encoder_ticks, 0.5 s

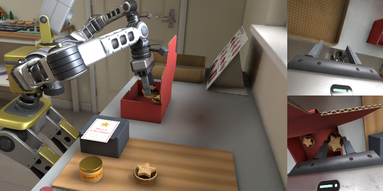R joints 118 41 -97 101 -81 93 -110, 470 -173 126, 25 -5 -97, -18 -98 1, 47. L joints 148 77 -117 111 110 -92 28, 394 336 170, 33 -17 -93, -13 -98 14, 73. Torso joints 222. Base. Camera 508 -1034 480, -6 91 -40, 100 8 2
3385,2511,949,3196,1124,3103,791,47,3729,2924,721,3305,3298,1002,2370,73,222,0,0,2048

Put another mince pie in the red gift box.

3290,2417,908,3183,1042,3007,873,45,3729,2924,722,3305,3298,1002,2370,73,222,0,0,2048
